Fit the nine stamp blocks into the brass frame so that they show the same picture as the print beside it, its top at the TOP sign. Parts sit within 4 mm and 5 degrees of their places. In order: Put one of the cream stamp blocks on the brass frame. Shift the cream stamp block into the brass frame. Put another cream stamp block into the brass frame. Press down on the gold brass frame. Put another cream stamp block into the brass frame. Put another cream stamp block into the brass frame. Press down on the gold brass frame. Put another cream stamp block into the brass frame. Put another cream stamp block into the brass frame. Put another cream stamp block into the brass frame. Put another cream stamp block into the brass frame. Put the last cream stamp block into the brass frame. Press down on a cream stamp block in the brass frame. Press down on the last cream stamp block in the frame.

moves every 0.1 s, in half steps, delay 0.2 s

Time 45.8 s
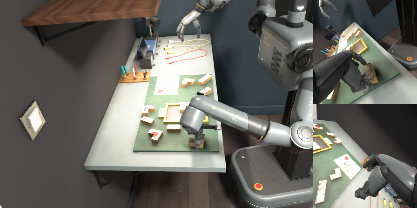C537 R530642589500600500401500488073t517502624i528591625m506592625r483592621e637581627 L521691452500600500490500400034t515488624i527419625m506456569r487460561e600663412

L503462564500494500500m500500497r500499498
L504482589499494498500
L502494604500494500500
L502500608500492500500t505478497i498522496m500499498r500499499
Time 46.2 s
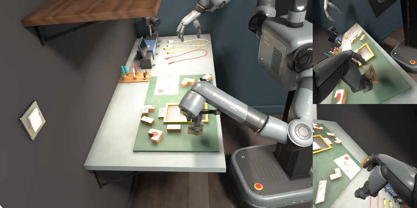C537 R530642589500600500401500488073t517502624i528591625m506592625r483592621e637581627 L521683465500600500493500400034t515488624i527419625m506456565r487459558e596662414

L504500607500492500500
L504498607501492502500
L504498607503492501500
L504502598503494501500
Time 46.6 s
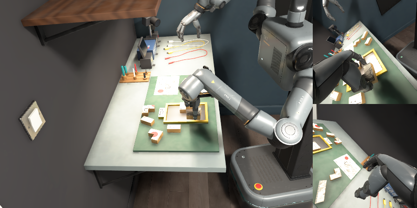C537 R530642589500600500401500488073t517502624i528591625m506592625r483592621e637581627 L522683488500600499499499400035t516488624i527419625m506455563r487458557e589665421

L504506581500496500500
L503510552500496500500
L501512524
L501512506
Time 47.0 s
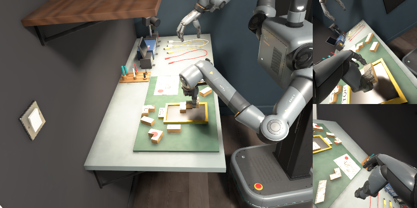C537 R530642589500600500401500488073t517502624i528591625m506592625r483592621e637581627 L522684506500600499503499400035t516488624i527419625m506455563r487458557e583667428

hold
L499502498
hold
L500500500
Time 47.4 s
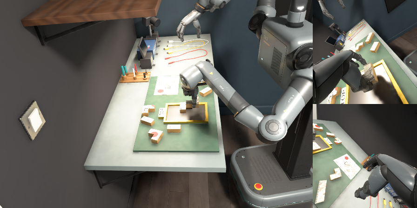C537 R530642589500600500401500488073t517502624i528591625m506592625r483592621e637581627 L523686507500600500503500400035t516488624i527419625m506455563r487458557e584668428

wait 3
L503502501501498502500
L504504503502496504500
L504508503502496504500
L503510501
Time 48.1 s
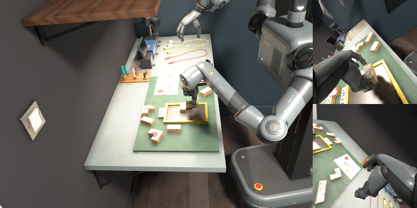C537 R530642589500600500401500488073t517502624i528591625m506592625r483592621e637581627 L523686507499600500504500400035t516488624i527419625m506455563r487458557e585669428

L502510499
L500508500
L500508500
L500510500
